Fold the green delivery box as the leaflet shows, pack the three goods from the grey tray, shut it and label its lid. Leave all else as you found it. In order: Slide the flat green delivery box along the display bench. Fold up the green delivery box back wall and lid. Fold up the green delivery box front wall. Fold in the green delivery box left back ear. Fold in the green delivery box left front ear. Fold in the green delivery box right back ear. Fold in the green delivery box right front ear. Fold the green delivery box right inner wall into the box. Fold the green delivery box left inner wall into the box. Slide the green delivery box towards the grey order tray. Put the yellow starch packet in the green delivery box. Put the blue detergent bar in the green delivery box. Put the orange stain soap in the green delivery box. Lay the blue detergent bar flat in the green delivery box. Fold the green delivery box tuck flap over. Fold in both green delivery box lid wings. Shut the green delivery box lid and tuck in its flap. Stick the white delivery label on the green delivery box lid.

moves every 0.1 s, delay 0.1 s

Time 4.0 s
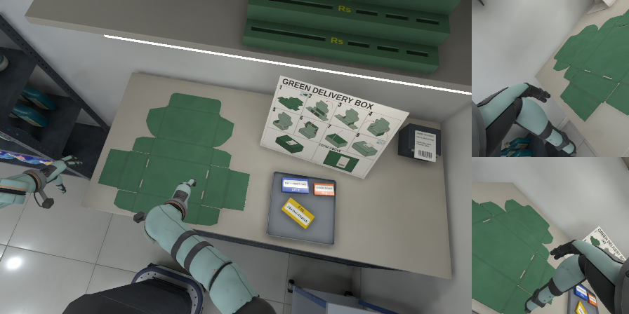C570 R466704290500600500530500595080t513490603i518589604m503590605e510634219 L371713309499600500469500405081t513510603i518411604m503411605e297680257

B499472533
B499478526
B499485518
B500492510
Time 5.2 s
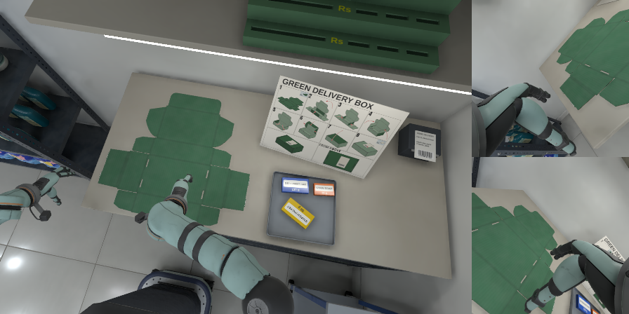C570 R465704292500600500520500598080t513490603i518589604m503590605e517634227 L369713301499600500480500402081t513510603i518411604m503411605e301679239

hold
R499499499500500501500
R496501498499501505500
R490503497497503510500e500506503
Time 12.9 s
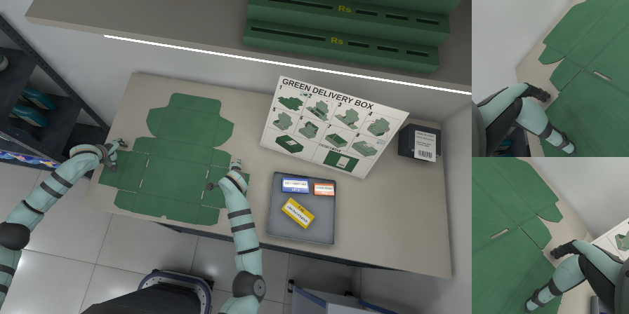C570 R503749319498599490519510598080t513490603i518589604m503590604e513702228 L394748340498599489480489403081t513510603i518411604m503410605e347698262

R492500492 L504499490
R486498484m501498502 L507497480
R487498474m501496502 L503497471m501503501
R490498466 L496497465m501503501
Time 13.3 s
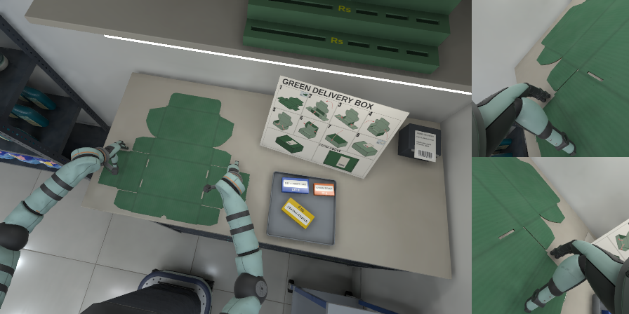C570 R500749316498599489520511597080t513490603i518589604m503592605e514704225 L395748337498599489480489403081t513510603i518411604m503409605e344699261

R492499462m501495501 L494498462
R493499462 L493498462
R493499463m500497500 L493498463m500500499
R493499463 L494498464498500501500
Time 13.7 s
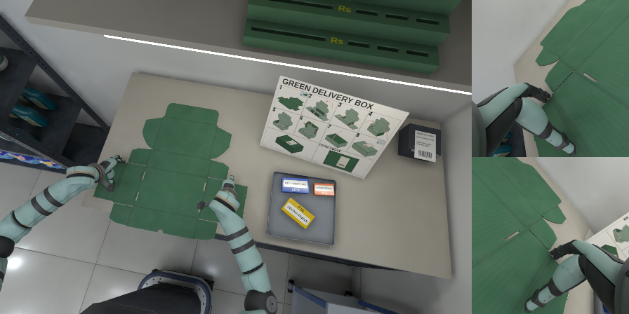C570 R497748301498599489519511598080t513490603i518589604m504589606e522710215 L393748321498599489480489403081t513510603i518411604m504411606e332703255

R494499463m499500500 L494499464
R494499465 L493499466
R495499476m500501500 L495499476m500501501
R498498488 L497498488
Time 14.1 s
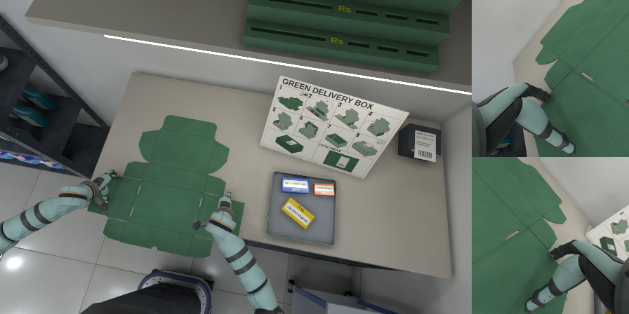C570 R494748286498599489519511598080t513490603i518589604m504589606e527713204 L390748306498599489481488403081t513510603i518411604m504409605e323704249

R502494498m500500499 L497494498
R503486503 L496489505499499499500
R490474505m500501500 L497487510494494492500
R473467504500500502500 L497487513489490486500
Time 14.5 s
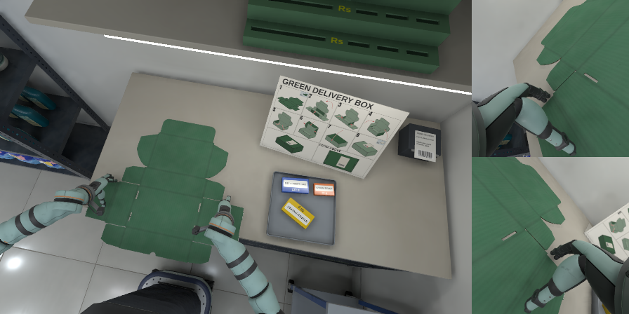C570 R494746284498599488519512597080t513490603i518589604m504589605e529712203 L389746305498599488481487403081t513510603i518411604m504410605e321703248

R460477500503499508500 L497488514487488483500
R454491495505497515500 L497489513487487482500
R452498492506496519500 L497489513487487482500
R452499492507496521500 L498489513486487482500
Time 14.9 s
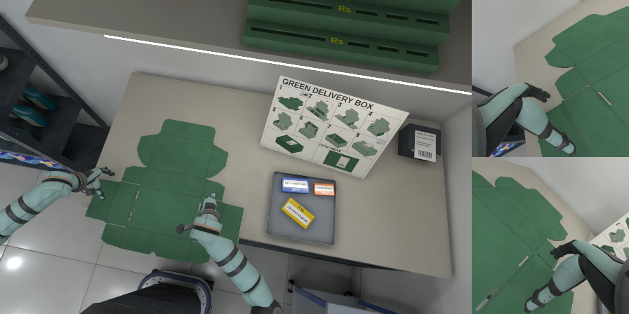C570 R478737285486599492516510598080t513490603i518589604m504590606e524713209 L389741310525593471493472404081t513510603i518411604m504411606e321700250

R452499493507496521500e480526489 L498489512486487482500
R452500493507497520500 L498490512487487483500
R451501492507497520500 L498490512487487483500
R451501492507496520500 L498490512487487483500
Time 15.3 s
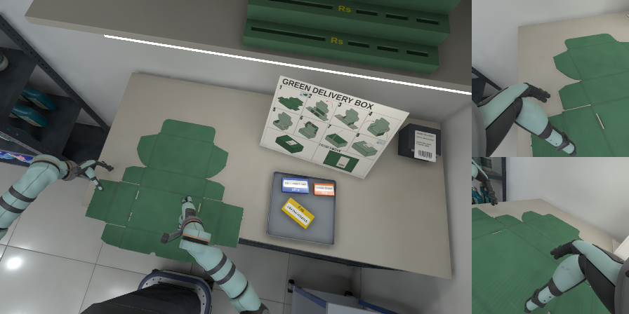C570 R456737283457591501509503600080t513490603i518589604m504590606e516723204 L389737316554574461501452412081t513510603i518411604m504411606e322700251

R452500492507496520500 L498491512487487483500
R453502493507497519500 L498491511487487482500
R459513495505498515500 L499491511487487482500
R469521497503498511500 L499492511487487483500
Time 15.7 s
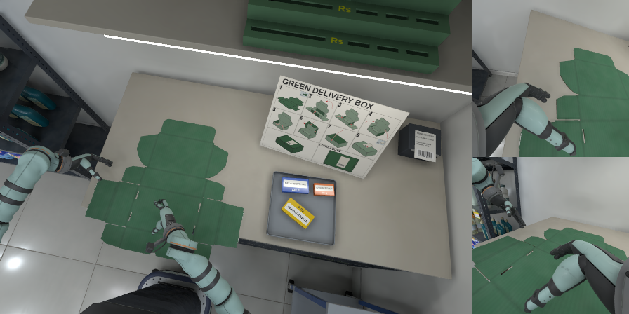C570 R433737280433574506503495600080t513490603i518589604m504590606e504733199 L389732322579548461502434425081t513510603i518411604m504411606e325701252

R483515498502499506500 L499491511487487483500
R496505499 L501493511487489484500
L507504517492493490500
L513515522497497496500
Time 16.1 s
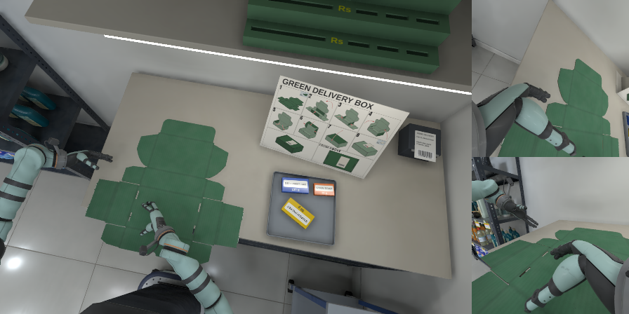C570 R424743280426567507502492600080t513490603i518589604m504590606e498737195 L389728328594518470496420440081t513510603i518411604m504411606e328702253

L511514516
L507507506
L502501500501499501500
R499498498
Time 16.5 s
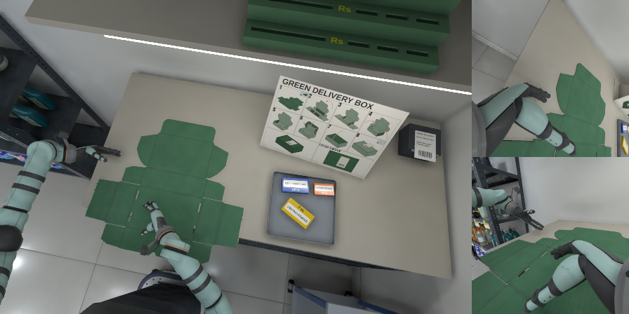C570 R424744280426567507502492600080t513490603i518589604m504590606e498737195 L393734335595513472494419442081t513510603i518411604m504411606e339701259

L500498498
hold
hold
hold
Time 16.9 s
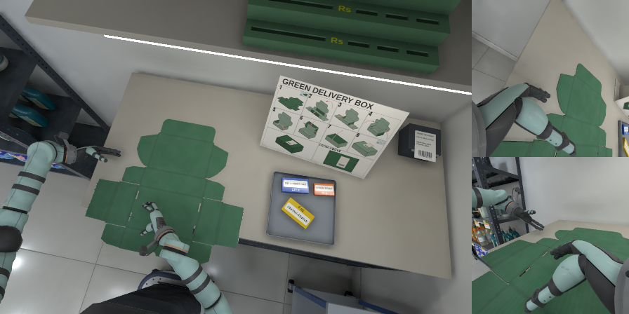C570 R424743280426567507502492600080t513490603i518589604m504590606e498737195 L393734335595514473495419442081t513510603i518411604m504411606e339701259

R502499499 L501498499
R502499499 L502498499
hold
hold
